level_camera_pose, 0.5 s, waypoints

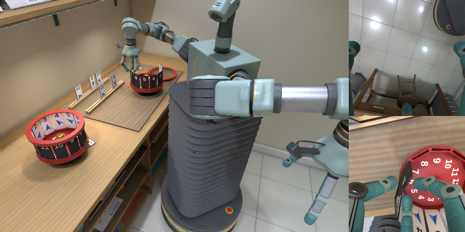R -229 574 1192, -5 100 4, 87 2 50, 26, tips 0 -24 146, 17 10 146, -17 10 146. L 329 419 295, 0 100 0, -43 0 90, 142, tips 0 82 147, 71 -41 147, -71 -41 147. Base. Camera 759, 2 61 79, 100 -3 0
R443644548495600504587502550026t500500500i500500500m500500500 L582605324500600500457500590142t500500500i500500500m500500500 B500500500

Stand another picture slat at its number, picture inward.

R423634551496600503596503529037t500496500i506503500m494503500
